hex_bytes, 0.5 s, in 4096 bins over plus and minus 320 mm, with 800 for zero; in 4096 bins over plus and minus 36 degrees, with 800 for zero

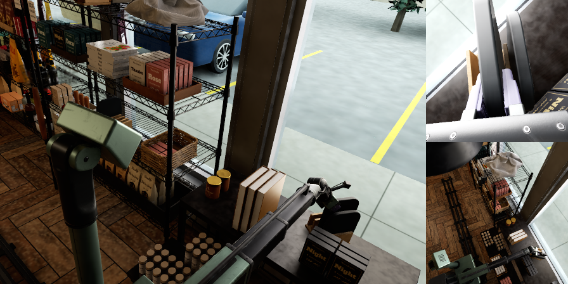R 632 902 1044, 68 71 18, 26 -1 -97, 18. Base. Camera 1007, 5 51 86, 99 -10 0

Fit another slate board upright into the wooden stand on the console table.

7CD800836800800800FFF800800800
